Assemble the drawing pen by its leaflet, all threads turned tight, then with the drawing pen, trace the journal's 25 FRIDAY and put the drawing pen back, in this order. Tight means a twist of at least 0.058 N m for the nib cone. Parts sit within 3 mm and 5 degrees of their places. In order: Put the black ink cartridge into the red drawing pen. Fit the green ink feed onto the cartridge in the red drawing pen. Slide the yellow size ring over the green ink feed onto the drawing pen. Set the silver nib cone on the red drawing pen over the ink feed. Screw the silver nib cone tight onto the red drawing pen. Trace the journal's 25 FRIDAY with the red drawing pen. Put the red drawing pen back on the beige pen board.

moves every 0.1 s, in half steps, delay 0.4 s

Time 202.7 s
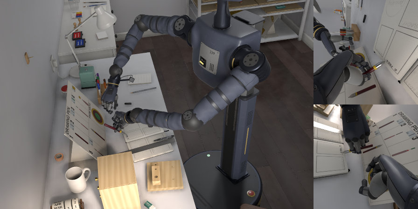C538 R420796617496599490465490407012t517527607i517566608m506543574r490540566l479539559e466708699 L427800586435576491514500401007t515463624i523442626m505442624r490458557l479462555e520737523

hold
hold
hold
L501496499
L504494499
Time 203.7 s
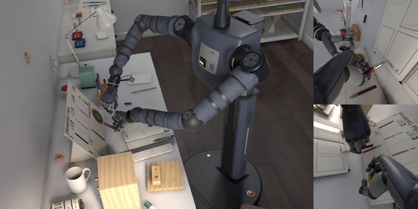C538 R420796617496599490465490407012t517527607i517566608m506543574r490540566l479539559e466708699 L427799587435575491514500401007t515463624i523442626m505442624r490458557l479462555e520736523

L503502500e507512504
Le507510501
L504498499
hold
hold
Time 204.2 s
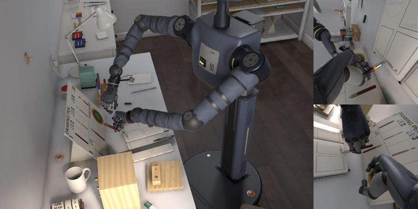C538 R420796617497599490465490407012t517527607i517566608m506543574r490540566l479539559e466708699 L427800587435576491514500401007t515463624i523442626m505442624r490458557l479462555e521738523

L503498500
L504494501
L500490500
L492488497
L484488496
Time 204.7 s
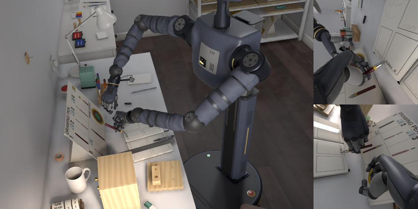C538 R420796617497599490465490407012t517527607i517566608m506543574r490540566l479539559e466708699 L428800586435576491514500401007t515463624i523442626m505442624r490458557l479462555e522738523

L484488496
L489490497
hold
hold
hold
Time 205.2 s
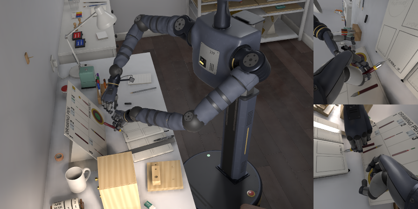C538 R420796617496599490465490407012t517527607i517566608m506543574r490540566l479539559e466708699 L425797586435576491514500401007t515463624i523442626m505442624r490458557l479462555e520737523

L504502499
L508506497
L511508494
L513508493
L513508493
L510506496
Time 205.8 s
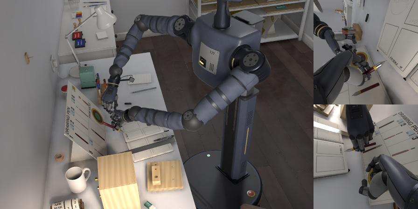C538 R420796617496599490465490407012t517527607i517566608m506543574r490540566l479539559e466708699 L425797585435576491514500401007t515463624i523442626m505442624r490458557l479462555e521737523

L506504497
L504502499
hold
hold
hold
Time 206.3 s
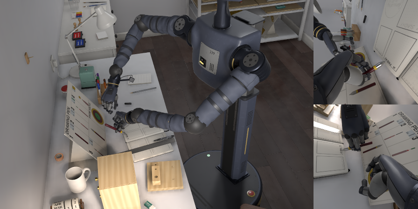C538 R420796617496599490465490407012t517527607i517566608m506543574r490540566l479539559e466708699 L428799584435575491514500401007t515463624i523442626m505442624r490458557l479462555e522738520

L499502499
L497506500
L496504501
hold
L497500500
hold
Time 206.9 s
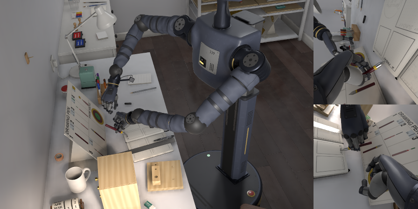C538 R420796617496599490465490407012t517527607i517566608m506543574r490540566l479539559e466708699 L428800584435575491514500401007t515463624i523442626m505442624r490458557l479462555e522738521

L497500500
hold
L499498499
hold
L499500496
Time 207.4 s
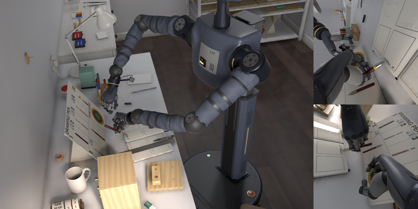C538 R420796617496599490465490407012t517527607i517566608m506543574r490540566l479539559e466708699 L427800584435576491514500401007t515463624i523442626m505442624r490458557l479462555e522738522

L499500496
L499500496
L501500496
hold
L501498499
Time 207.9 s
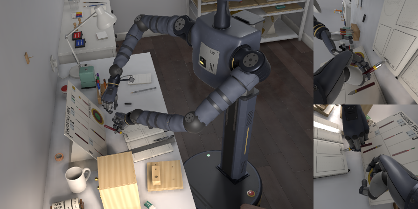C538 R420796617496599490465490407012t517527607i517566608m506543574r490540566l479539559e466708699 L427800584435576491514500401007t515463624i523442626m505442624r490458557l479462555e522738522

L503496500
L503494500
L499492501
L493490499
L486486497
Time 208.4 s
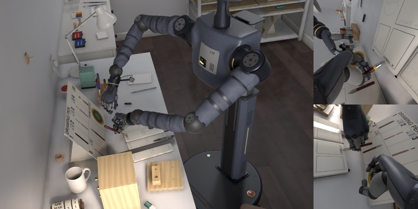C538 R420796617496599490465490407012t517527607i517566608m506543574r490540566l479539559e466708699 L427800583435576491514500401007t515463624i523442626m505442624r490458557l479462555e522738521

L484486496
L489490497
L497498497
hold
hold
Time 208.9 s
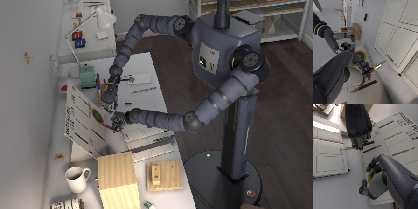C538 R420796617496599490465490407012t517527607i517566608m506543574r490540566l479539559e466708699 L425797583435575491514500401007t515463624i523442626m505442624r490458557l479462555e521736521

hold
L507472496501498501500
L514444491506494506500
L530438479513486510500
L542448469520478514500
L549452464523474520500
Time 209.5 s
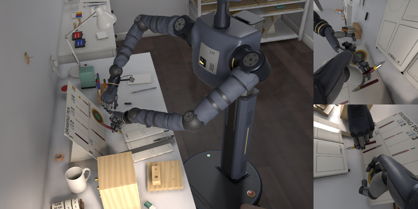C538 R420796617497599490465490407012t517527607i517566608m506543574r490540566l479539559e466708699 L425795582435575491514501401007t515463624i523442626m505442624r490458557l479462555e521736520

L551454463524474521500
L548462460527478518500
L542470460530482515500
L538480462533486513500
L537486463534488511500
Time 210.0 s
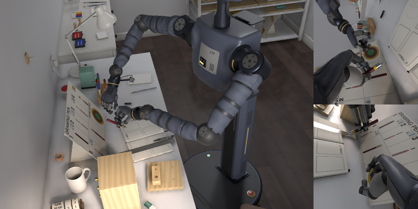C538 R420796617496599490465490407012t517527607i517566608m506543574r490540566l479539559e466708699 L435780575427567490531520407007t515463624i523442626m505442624r490458557l479462555e539748508

L535488465537490511500
L535488465537492511500
L534488463537490511500
L534488463535490510500
L535488465534490511500
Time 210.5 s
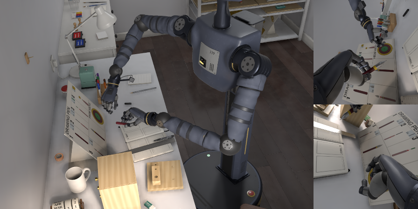C538 R420796617497599490465490407012t517527607i517566608m506543574r490540566l479539559e466708699 L445774565420560500538550422007t515463624i523442626m505442624r490458557l479462555e560758505

L535486465535490513500
L534488466537490511500
L534488466537492511500
L534488466535492510500
R501498499 L534488466535490510500
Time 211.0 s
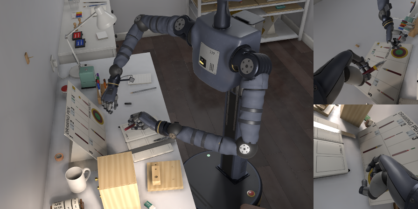C538 R420796617497599490465490407012t517527607i517566608m506543574r490540566l479539559e466708699 L454770556414550511538576447007t515463624i523442626m505442624r490458557l479462555e576761504

R504492493 L534488466537490511500
R510484484 L534490466535490510500
R515476476 L527496465537492506500
R518472470 L520502466538496501500
R520466466 L515504465538498498500
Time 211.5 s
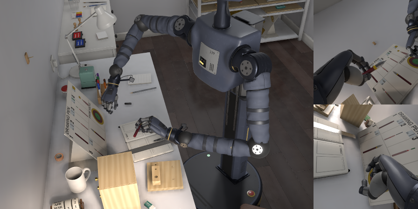C538 R421795616496599490465490407012t517527607i517566608m506543574r490540566l479539559e466707699 L463766547409537519533592479007t515463624i523442626m505442624r490458557l479462555e588762505

R523464463 L513506465538500496500
R522462460 L511508466538500496500
R524464459 L513508467538500496500
R527470459500498500500 L514508466537498494500e513492490
R527474456500496500500 L513508465537498494500e513492490
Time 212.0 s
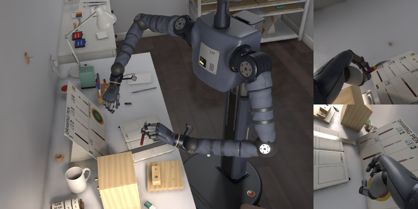C538 R425787608496599490465490407012t517527607i517566608m506543574r490540566l479539559e466706699 L468766538408528527532594513007t515463624i523442626m505442624r490458557l479462555e594761504

R530480453500494500500e483506480 L511508466538500496500
R528486452500492500500e482510476 L511508466538500496500
R530492450500490500500 L513508467540500494500
R530496450500490500500 L513508467540500494500
R531498452500490500500 L513508467538500496500
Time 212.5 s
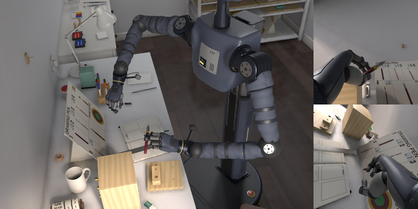C538 R432780597496599490467490406012t517527607i517566608m506543574r490540566l479539559e463707696 L472767529409522535536582544007t515463624i523442626m505442624r490458557l479462555e597759502

R531498452499490499500 L513508465537498494500
R530498450499490501500 L513510465537498494500
R530498450499490501500 L513512467538500496500
R531498449500490500500 L511518469538500496500
R530498450500490500500 L510524470538498493500
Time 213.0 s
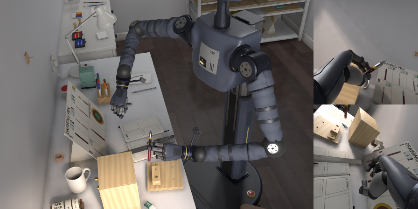C538 R440778584498599490476490404012t517527607i517566608m506543574r490540566l479539559e459713688 L475769520410512541540560570007t515463624i523442626m505442624r490458557l479462555e601757501

R530498450500490500500 L508526469538498493500
R528498452500492500500 L510526470537500494500
R528498455500492500500 L508528472537500494500
R524498459500492500500 L507530473534500494500
R521498467500492500500 L507536482524500496500
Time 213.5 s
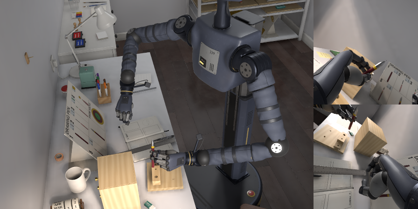C538 R448778570498599490485489402012t517527607i517566608m506543574r490540566l479539559e454719678 L478774512410502543542529586007t515463624i523442626m505442624r490458557l479462555e604756500

R517498474 L504536490513500499500
R508500486500498500500 L501522496
L500508500501500499500
hold
hold
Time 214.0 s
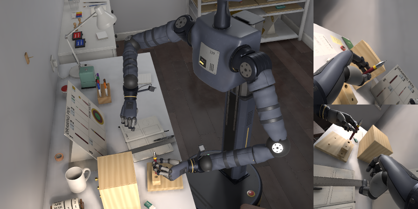C538 R454778561499599490491490401012t517527607i517566608m506543574r490540566l479539559e452723669 L480782506410495543542505590007t515463624i523442626m505442624r490458557l479462555e603755499

hold
L497502500
L496506501
L496510501
L499512501
L500510500
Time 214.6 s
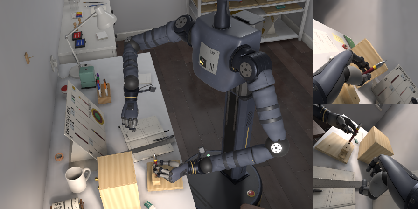C538 R454778560499599490491490401012t517527607i517566608m506543574r490540566l479539559e452724668 L480783506410495543542504590007t515463624i523442626m505442624r490458557l479462555e603756499

L500510500
L500510500
L500510500
L500510500
L500510500
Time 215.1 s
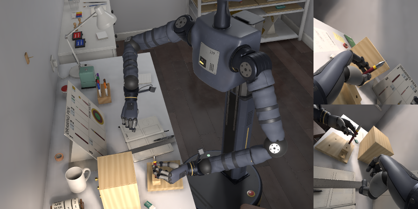C538 R454778560499599490491490401012t517527607i517566608m506543574r490540566l479539559e452724668 L479786506410495543542504590007t515463624i523442626m505442624r490458557l479462555e601757500

L501510499
L500510500
L500510500
L500510500
L500512500
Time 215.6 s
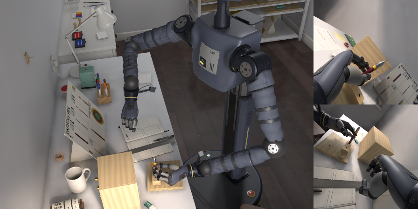C538 R454778560499599490491490401012t517527607i517566608m506543574r490540566l479539559e452724668 L479789506410495543542504590007t515463624i523442626m505442624r490458557l479462555e600757500

L500512500
L500510500
L500510500
hold
hold
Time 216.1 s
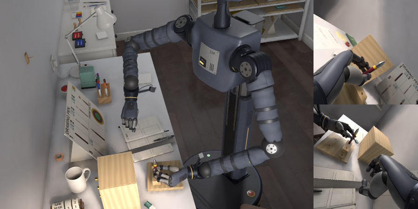C538 R454778560499599490491490401012t517527607i517566608m506543574r490540566l479539559e452724668 L479792506410495543542504590007t515463624i523442626m505442624r490458557l479462555e599758501

hold
Lt501488496i499506498m500506497
Lt499500500i500501500m500501500
Lt500501500i500498500m500499500
Lt500502500i500497500m500497500
Lt500503500i500496500m500496500
Lt500508500i500493500m500491500r500501502l500500501
Lt500510499i500492499m501491500l500499503
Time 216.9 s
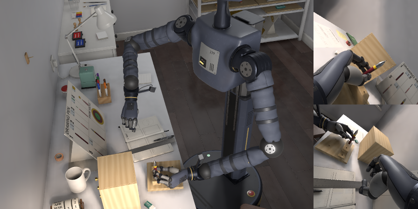C538 R454778560499599490491490401012t517527607i517566608m506543574r490540566l479539559e452724668 L479793506410495543542504590009t515465625i523441626m505442625r490458557l479462555e598758501

Lm501494500r500502506
Lt500503500l501499503
Lr499500504
Li501500500r500500502
Lr500500502l500500501
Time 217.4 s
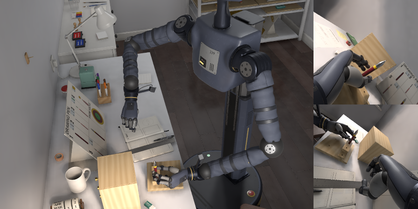C538 R454778560499599490491490401012t517527607i517566608m506543574r490540566l479539559e452724668 L479793506410495543542504590027t515474624i523432625m505432625r491459559l478462556e598758501

Lr500500502
hold
hold
L520498491t500509500i500492501m501491501
L541494481t500517500i500483501m501483501
L566486470t500519500i500482500m500482500
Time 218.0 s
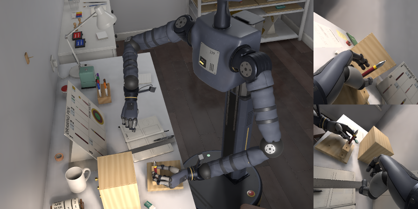C538 R454778560499599490491490401012t517527607i517566608m506543574r490540566l479539559e452724668 L479793506410495543542504590030t515475625i524431625m506431625r490460565l479461559e598758501

L582472463e564448462
Re497492500 L583450462e569432456
L575432464m500498500e568424457
L561432470
L547446479
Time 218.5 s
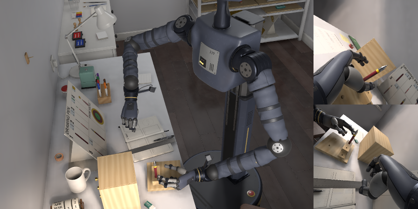C538 R454778560499599490491490401012t517527607i517566608m506543574r490540566l479539559e452724668 L492790500410495542542504591067t515494625i524412626m506412625r490459566l479461559e608751496

L525470489
hold
L500500500
hold
hold
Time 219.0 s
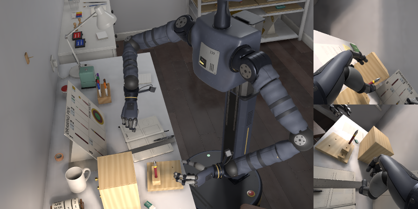C538 R454778560499599490491490401012t517527607i517566608m506543574r490540566l479539559e451723668 L506776493410495543542504590070t515496625i524411625m506411625r490459566l479461559e621735488

hold
hold
hold
hold
hold
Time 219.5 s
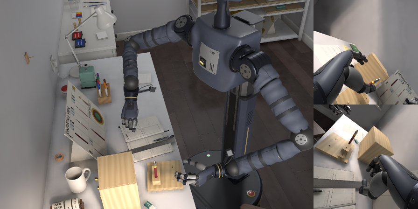C538 R454778560499599490491490401012t517527607i517566608m506543574r490540566l479539559e452723668 L506776493410495543542504590070t515496625i524411625m506411625r490459566l479461559e621735488

hold
hold
hold
hold
hold
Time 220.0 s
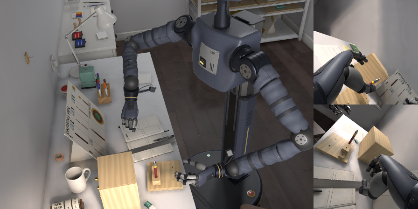C538 R454778560499599490491490401012t517527607i517566608m506543574r490540566l479539559e452723668 L506776493410495543542504590070t515496625i524411625m506411625r490459566l479461559e621735488

done
